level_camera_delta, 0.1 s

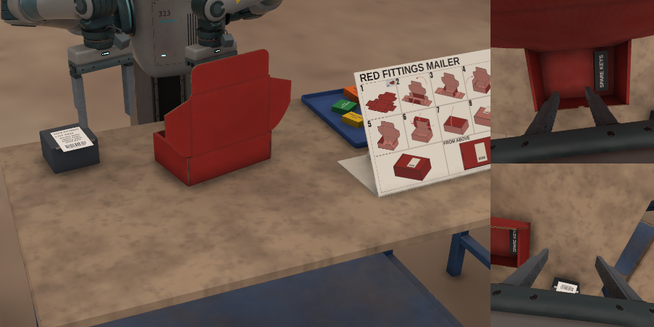R -300 690 1444, 0 100 0, -81 0 -59, 100. L -75 778 1689, 3 100 -4, -77 -1 -63, 55. Base. Camera 917, 0 49 87, 100 -1 0

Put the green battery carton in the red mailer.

R499500500 L560498559498494497504 B500500500
